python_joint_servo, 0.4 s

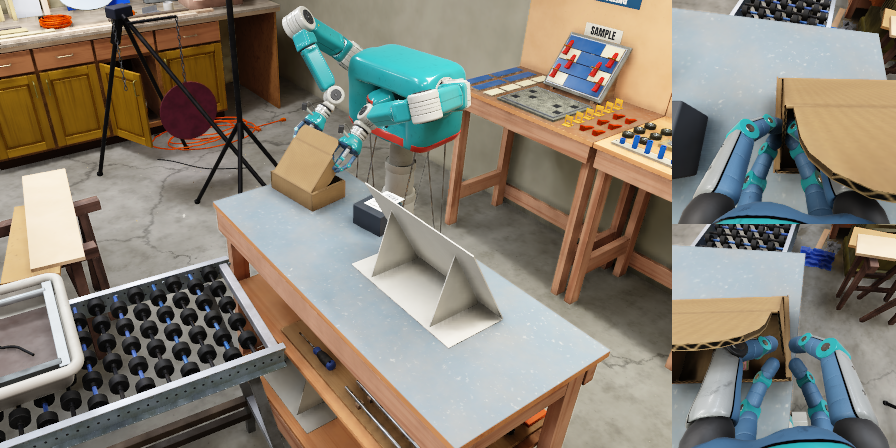R joints 127 30 -122 129 -133 65 98, 452 -83 136, 76 2 -64, -45 -69 -56, 21, tips 0 -18 123, 16 0 123, 0 16 123, -16 0 123. L joints 98 46 -99 130 -141 84 74, 468 125 126, 76 1 -65, 48 -68 55, 2, tips 0 8 123, 8 0 122, 0 -8 124, -7 0 123. Torso joints 443. Base. Camera 1669 1507 1067, -55 -63 -54, -75 66 0
right.servo_j([2.216, 0.518, -2.126, 2.245, -2.317, 1.136, 1.709])
right.gripper.move(0.021)
right.move_thumb(0.000, -0.018, 0.123)
right.move_index(0.016, 0.000, 0.123)
right.move_middle(0.000, 0.016, 0.123)
right.move_ring(-0.016, 0.000, 0.123)
left.servo_j([1.714, 0.800, -1.723, 2.272, -2.461, 1.458, 1.287])
left.gripper.move(0.002)
left.move_thumb(0.000, 0.008, 0.123)
left.move_index(0.008, 0.000, 0.122)
left.move_middle(0.000, -0.008, 0.124)
left.move_ring(-0.007, 0.000, 0.123)
torso.move(0.443)
base.move(0.000, 0.000, 0.000)

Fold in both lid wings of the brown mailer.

right.servo_j([2.230, 0.590, -2.156, 2.372, -2.373, 1.176, 1.755])
right.gripper.move(0.040)
right.move_thumb(0.000, -0.027, 0.123)
right.move_index(0.027, 0.000, 0.124)
right.move_middle(0.000, 0.027, 0.123)
right.move_ring(-0.028, 0.000, 0.123)
left.servo_j([1.713, 0.800, -1.724, 2.269, -2.462, 1.456, 1.288])
left.gripper.move(0.000)
left.move_thumb(-0.001, -0.004, 0.116)
left.move_index(-0.005, 0.001, 0.114)
left.move_middle(-0.002, 0.009, 0.113)
left.move_ring(0.010, 0.000, 0.113)
